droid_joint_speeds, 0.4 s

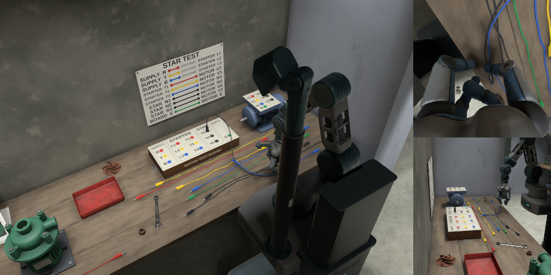R joints 98 -108 11 139 0 30 82, 291 -122 836, 0 0 -100, 31 -95 0, 0, tips 0 -35 157, 20 0 158, 0 -23 99, -20 0 157. Torso joints 566. Base. Camera -532 624 2006, 67 -32 -67, -49 -87 -7

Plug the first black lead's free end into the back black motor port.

[0.19, -0.08, 0.08, -0.16, 0.00, 0.07, -0.83, 1.00, 0.000, 0.000, 0.000, 0.000, 0.000, 0.000, 0.000, 0.000, 0.000, 0.000, 0.000, 0.000, 0.000, 0.000, 0.000, 0.000]
